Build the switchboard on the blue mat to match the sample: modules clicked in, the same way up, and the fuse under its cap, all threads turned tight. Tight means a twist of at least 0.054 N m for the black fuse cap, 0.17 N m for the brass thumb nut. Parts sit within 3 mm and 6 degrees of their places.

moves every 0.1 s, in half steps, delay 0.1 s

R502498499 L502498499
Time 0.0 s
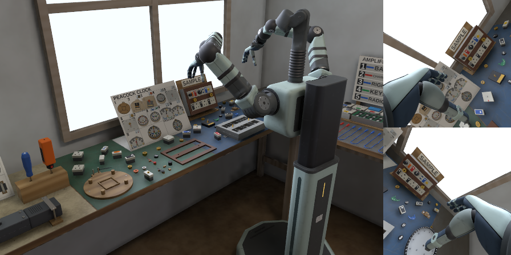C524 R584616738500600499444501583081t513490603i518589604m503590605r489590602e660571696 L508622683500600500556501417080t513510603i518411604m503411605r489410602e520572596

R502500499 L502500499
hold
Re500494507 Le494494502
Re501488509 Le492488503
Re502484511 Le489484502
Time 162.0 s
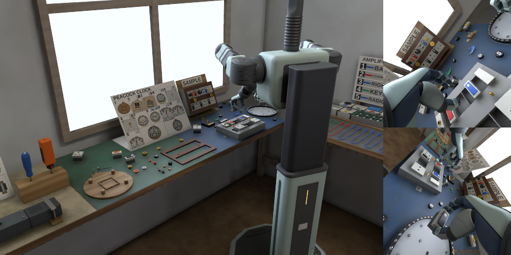C524 R609676747500600500403500475040t513513604i520565605m505565605r492536547e654589702 L565676705500600501565500424034t512484604i520437605m505437605r492466556e541586667

R485464471500532500500 L467496491500508500500e478474493
R477442455500550500500 L443494484500514500500
R472432442500562500500e496382469 L426496481500518500500
R468432432500574500500 L413496480500522500500
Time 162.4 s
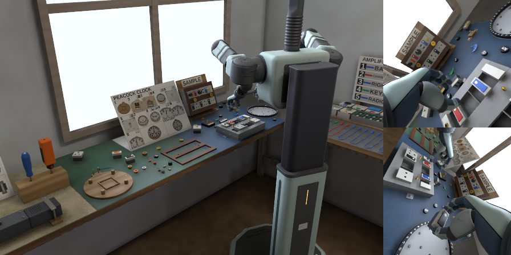C524 R605666739499600500400499509040t513513604i520565605m505565605r492536547e654567697 L555676703500600500558500418034t512484604i520437605m505437605r492466556e531580664

R464444423497588499500 L398496478500528500500
R460462414497590499500 L389498477500530500500
R455484403498578501500 L392498477500528500500
R451508398498556501500 L409498480500524500500
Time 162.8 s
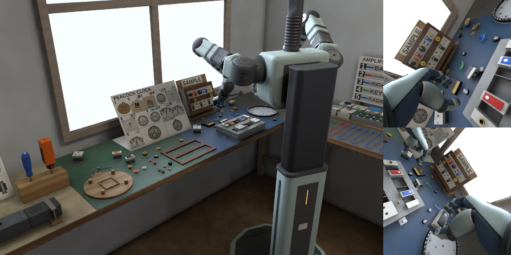C524 R597658721499600500424499565040t513513604i520565605m505565605r492536547e647549687 L533675699500600500540500408034t512484604i520437605m505437605r492466556e507576649

R452534399500528500500 L438498484500518500500
R459560409500510500500 L465498492500512500500
R467584421
R474588438499502503500
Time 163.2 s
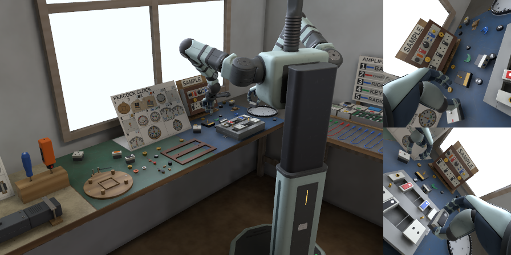C524 R587670702499600500433499575040t513513604i520565605m505565605r492536547e628555686 L523675697500600500531500405034t512484604i520437605m505437605r492466556e499575640

R481568455499500503500
R490540471
R496514488
hold
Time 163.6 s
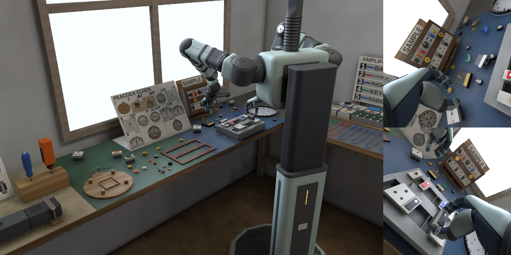C524 R584680696498600500433499575040t513513604i520565605m505565605r492536547e620565687 L524675697500600500531500405034t512484604i520437605m505437605r492466556e499575640

hold
hold
hold
hold
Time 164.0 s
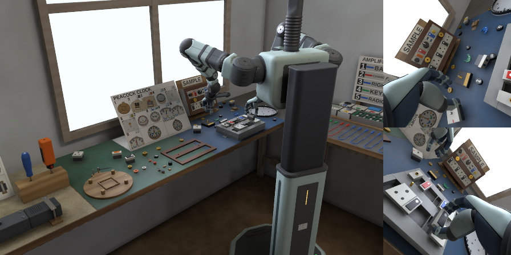C524 R584680696498600500433499575040t513513604i520565605m505565605r492536547e620565687 L524675697500600500531500405034t512484604i520437605m505437605r492466556e499575640

Rt500523495i498489498m500490498
R502500499
hold
hold
L502498499
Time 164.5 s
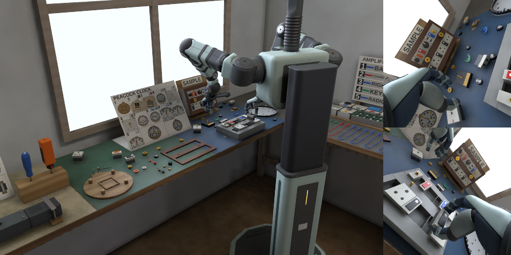C524 R584680696498600500433499575040t511513604i519565605m506565606r492536547e620565687 L524675697500600500531500405034t512484604i520437605m505437605r492466556e499575640

hold
R503502498t503522495m500489497
R504506499502502499500
R504514499
R503518498502502499500
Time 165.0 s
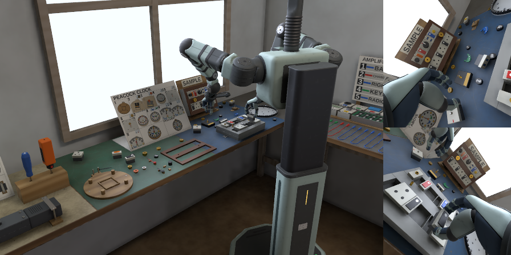C524 R584681696499600500434499575040t512513604i519565605m506565605r492536547e619566687 L524675697500600500531500405034t512484604i520437605m505437605r492466556e499575640

R504518499
R504514499502500499500
R503508498
hold
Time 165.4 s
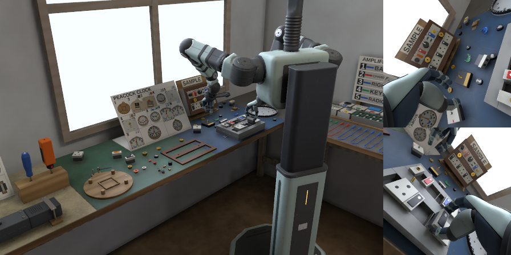C524 R585685696500600501434499575040t512513604i519565605m506565605r492536547e618569687 L524675697500600500531500405034t512484604i520437605m505437605r492466556e499575640

hold
hold
R502502499
R502506499500498500500
R502508499
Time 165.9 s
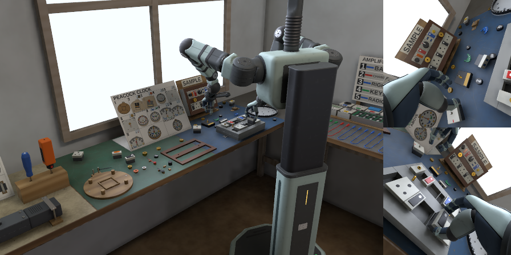C524 R585685696500600501434499575040t512513604i519565605m506565605r492536547e618570688 L524675697500600500531500405034t512484604i520437605m505437605r492466556e499575640

R503506501500498500500
R502504499
hold
hold
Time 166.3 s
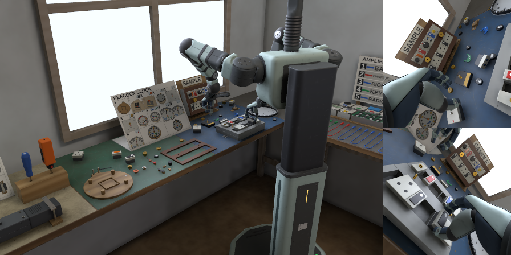C524 R585687696500600501433499574040t512513604i519565605m506565605r492536547e618571688 L524675697500600500531500405034t512484604i520437605m505437605r492466556e499575640

hold
hold
R503502498
R503508498
R502516499501500502500e508522512
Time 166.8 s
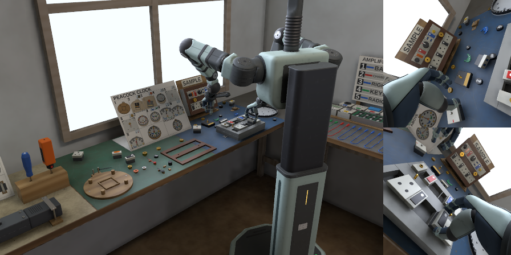C524 R585688696500600501433499574040t512513604i519565605m506565605r492536547e617572688 L524675697500600500531500405034t512484604i520437605m505437605r492466556e499575640

R502520499e514528517
R504524499t502523494i500488498m499489497e514530517
R504522499e512528514
R503520498t503525494e506522508
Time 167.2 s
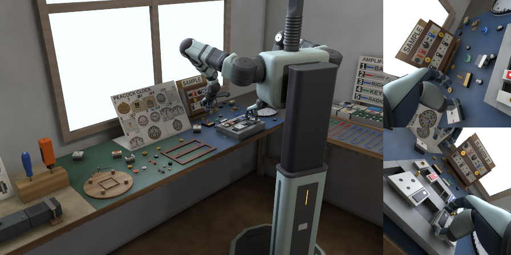C524 R585691696499600502433498574039t512513604i520565605m505565605r492536547e620576691 L524675697500600500531500405034t512484604i520437605m505437605r492466556e499575640

R503520498t503528493i499487498m500488497e501518504
Ri499486497m500487496e501518504
Le496506498
hold
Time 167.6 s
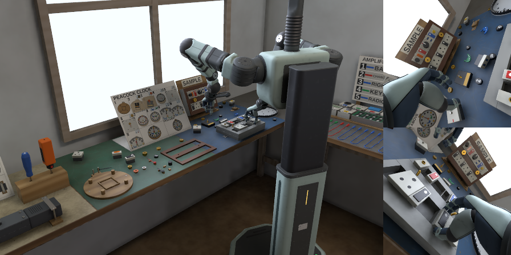C524 R585691696499600501433498574039t512513604i520564605m506564605r492536547e621577692 L524675697500600500531500405034t512484604i520437605m505437605r492466556e498575640

hold
R503512498t502521496i499490498m499491498 L510500508500516500500t501502500i500498500m500498500
R503506498t501507500i500497500m500497500 L522500519500536500500t501505500i500495500m500495500
R503502498t500499500i500501500m500501500 L537500533500564500500t500508500i500492500m500492500
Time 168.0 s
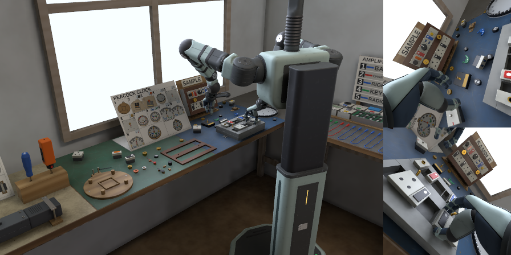C524 R585691696499600501433499574040t512512604i520565605m505565605r492536547e621577692 L526676699500600500519500402037t513486604i520435605m505435605r492466556e498576639

R503500498 L550500544500588500500t500510500i500490500m500490500
R503498498i500501500m500501500 L558500550502602499500t500511500i500489500m500489500
R503496498t500499500i500501500 L562500552502606499500t500511500i500490500m500490500e531524542
R503486498t500497500i500503500m500503500 L562504552502606499500
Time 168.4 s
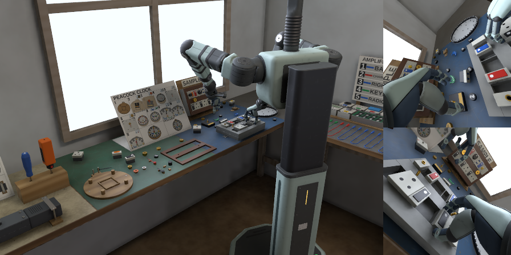C524 R585691696499600501433499574044t512510604i520567605m506567605r492536547e621577691 L537676709500600500452500412063t513498605i520422605m505423606r492466556e501578644

R506472501t500494500i500506500m500507500r500499502 L559510547502598499500
R515452514500504500500t500496500r500499504 L547510536500576500500
R527438532500510500500i500503500m500503500r500499504 L532508522500550500500
R547442557500518500500t501500500r500499505 L517504507500524500500
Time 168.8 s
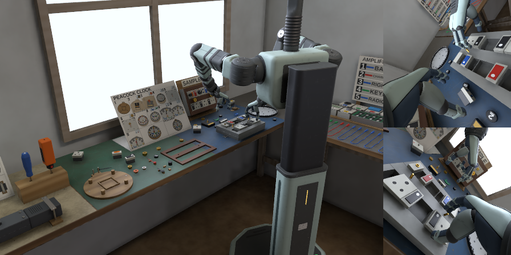C524 R587682700499600501436498576054t512506604i520572605m506573605r492535550e625568691 L546678718500600500412500452070t512502604i520420605m505420605r492466556e513584655

R567456575500526500500r500499504 L507500500500508500500
R583474571498530501500r500499504
R597488557497530499500
R609496527499530498500
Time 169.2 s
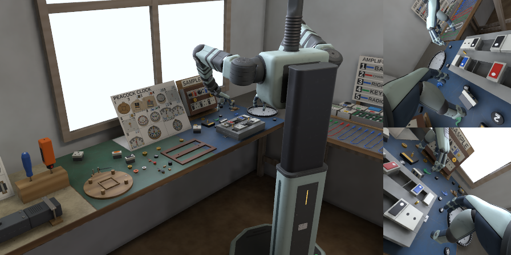C524 R604676714500600500452500588054t513506604i520572605m506573605r492534555e639561693 L547679718500600500410500456070t512502604i520420605m505420605r492466556e514585656

R610498502500530500500
R588500490500522500500
R558498492499514498500 L499498496
R528498495
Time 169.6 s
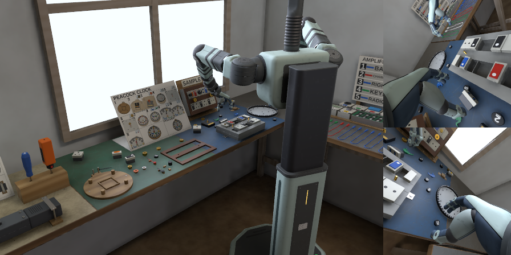C524 R623675714500600500468500595054t513506604i520572605m506573605r492534555e650559694 L547679718500600500410500455070t512502604i520420605m505420605r492466556e514585656

hold
hold
hold
hold
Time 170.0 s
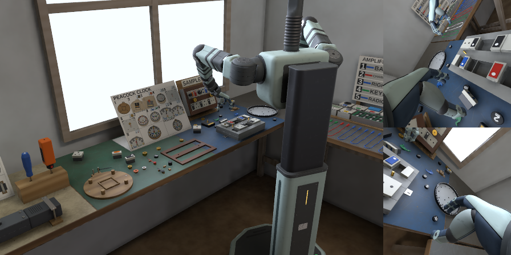C524 R624676714500600500468501595054t513506604i520572605m506573605r492534555e650559694 L547679718500600500410500455070t512502604i520420605m505420605r492466556e514585656

hold
hold
R498500497 L499498498
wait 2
L501500497
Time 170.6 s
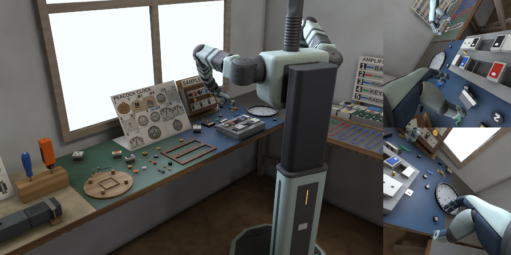C524 R623676714500600500468501595054t513506604i520572605m506573605r492534555e650559694 L547679718500600500410500455070t512502604i520420605m505420605r492466556e514585656

hold
Lm500501500
Lt500502500i498497500m499511498
Lt500505500i495494500m499533484
Lt500507499i494493499m500539469
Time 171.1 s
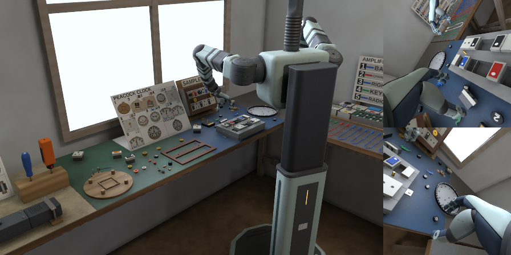C524 R623676714500600500468501595054t513506604i520572605m506573605r492534555e650559694 L547679718500600500410500455068t512503604i519417605m504427604r492466556e513585656

Lt500506499i495495499m501527464
Lm501512476
hold
Lm500501494
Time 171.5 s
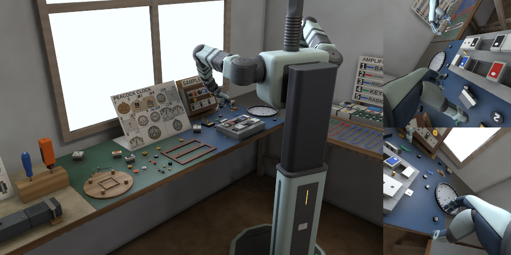C524 R623676714500600500468501595054t513506604i520572605m506573605r492534555e650559694 L547679718500600500410500455060t512510603i513413604m505462567r492466556e514585656

hold
Lm500500497
hold
hold
L502502496507500503500t500492501i499504501
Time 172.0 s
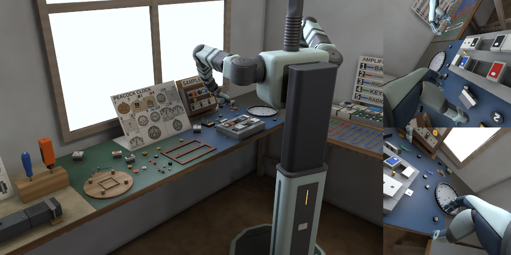C524 R623676714500600500468501595054t513506604i520572605m506573605r492534555e650559694 L547679718500600500410500455060t512511603i513413604m505463562r492466556e514585656

L502508496515500507500t500491501i499507501
L503514493525498512500t500492501i500507501
L503520491533500516500t500494500i500501499
L503524491540500519500t500495500
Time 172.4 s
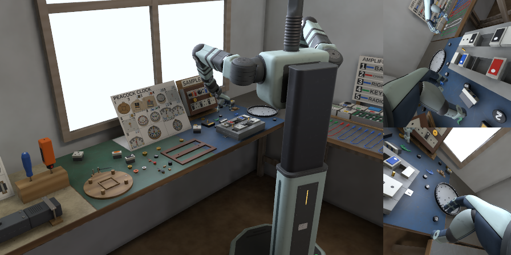C524 R623676714500600500468501595054t513506604i520572605m506573605r492534555e650559694 L547682718492598516411500455045t512501604i513423607m505463562r492466556e512583655

L503524493540500519500i500496498
L503520493530500516500i500496498
L501512494520500511500
Lt500497500i500495499
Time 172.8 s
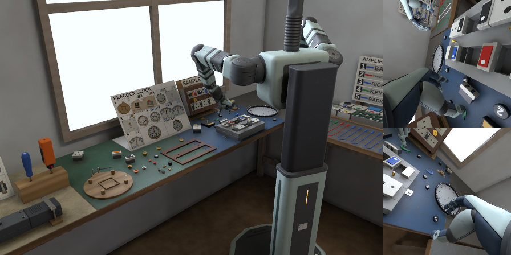C524 R623676714500600500468501595054t513506604i520572605m506573605r492534555e650559694 L547686718482591537411500455042t513497604i513423607m505463562r492466556e511585654

L501500497t500485500i500507501m500500499r500500498
Lt500501500i500496498m500500501r499500500
Lt500504500i500497498r499500500
L502500499502500499500i500496498m500500501r500500501
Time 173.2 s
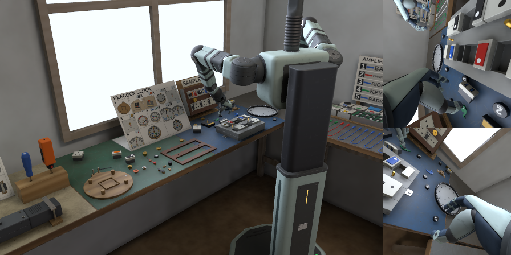C524 R623676714500600500468501595054t513506604i520572605m506573605r492534555e650559694 L547686717480590538411500455036t512492605i513423607m505463562r491466555e511585654

L501504497503500498500i500502499
L499512496504500495500t500493500i500507501m500500499r501500500e489528495
L499522496504498492500t501480498i501520500m500500497r500500498
L498532494506498488500t500499500i500502500m500500499r500500499
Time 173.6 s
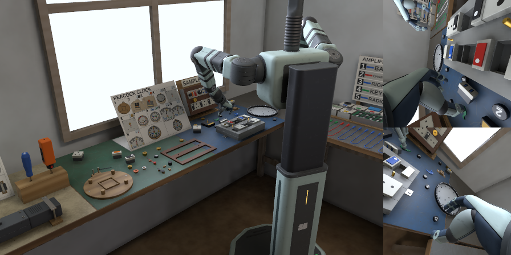C524 R623676714500600500468501595054t513506604i520572605m506573605r492534555e650559694 L547688717483590540411503455036t513493605i513426606m505463562r492466555e509590653

L499534496506500488500t500508500i500495499m500500501r500500501
L499532496504500492500r500500501
L501526497502500496500
L501522497501500497500
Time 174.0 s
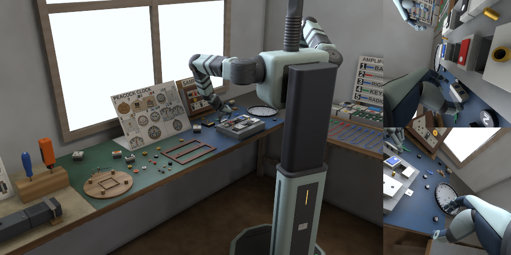C524 R623676714500600500468501595054t513506604i520572605m506573605r492534555e650559694 L547695717489589543411511455039t513496605i513425605m505463562r492466555e509598652

L502514499
L502508499
hold
hold
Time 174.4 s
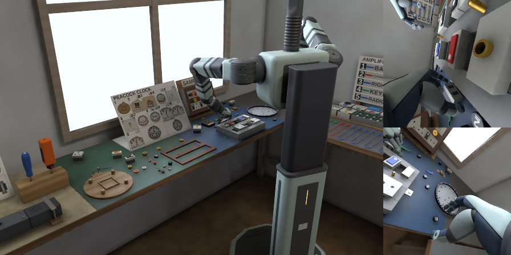C524 R623676714500600500468501595054t513506604i520572605m506573605r492534555e650559694 L547698717489590543411511455040t513497605i513425605m505463563r492466555e509600653

hold
Lt500496500i500504500
Lt500493500i500508500
Lt500490500i500511500
Lt500490500i500505500
Lt500497500i500505500
